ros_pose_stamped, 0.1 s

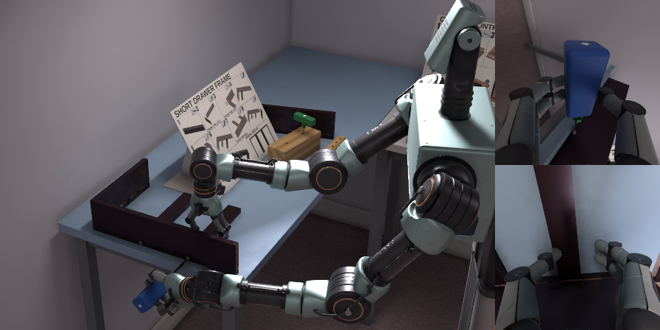R 623 -124 32, -2 -2 -100, -94 34 1, 50, tips 0 -33 145, 12 33 147, -12 34 146. L 715 91 7, 69 -48 -54, 53 -17 83, 36, tips 0 29 146, 12 -24 144, -12 -23 144. Base. Camera 264 1552 1270, 13 -85 -51, -99 -15 0
right_pose: {position: {x: 0.6233, y: -0.1239, z: 0.0316}, orientation: {x: 0.573, y: -0.820, z: 0.003, w: 0.015}}
right_gripper: {position: 0.0498}
right_thumb: {thumb_x: 0.0000, thumb_y: -0.0334, thumb_z: 0.1455}
right_index: {index_x: 0.0115, index_y: 0.0333, index_z: 0.1465}
right_middle: {middle_x: -0.0115, middle_y: 0.0337, middle_z: 0.1465}
left_pose: {position: {x: 0.7147, y: 0.0913, z: 0.0069}, orientation: {x: 0.742, y: 0.469, z: 0.187, w: 0.441}}
left_gripper: {position: 0.0356}
left_thumb: {thumb_x: 0.0000, thumb_y: 0.0291, thumb_z: 0.1462}
left_index: {index_x: 0.0115, index_y: -0.0238, index_z: 0.1443}
left_middle: {middle_x: -0.0115, middle_y: -0.0233, middle_z: 0.1443}
base: {forward: 0.0000, left: 0.0000, turn_left: 0.000}

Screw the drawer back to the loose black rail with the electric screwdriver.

right_pose: {position: {x: 0.6123, y: -0.1230, z: 0.0007}, orientation: {x: 0.577, y: -0.815, z: -0.030, w: 0.048}}
right_gripper: {position: 0.0569}
right_thumb: {thumb_x: 0.0000, thumb_y: -0.0406, thumb_z: 0.1491}
right_index: {index_x: 0.0115, index_y: 0.0338, index_z: 0.1466}
right_middle: {middle_x: -0.0115, middle_y: 0.0340, middle_z: 0.1465}
left_pose: {position: {x: 0.7167, y: 0.0870, z: 0.0055}, orientation: {x: 0.736, y: 0.464, z: 0.192, w: 0.453}}
left_gripper: {position: 0.0201}
left_thumb: {thumb_x: 0.0000, thumb_y: -0.0140, thumb_z: 0.1229}
left_index: {index_x: 0.0115, index_y: 0.0046, index_z: 0.1346}
left_middle: {middle_x: -0.0115, middle_y: 0.0047, middle_z: 0.1347}
base: {forward: 0.0000, left: 0.0002, turn_left: 0.000}
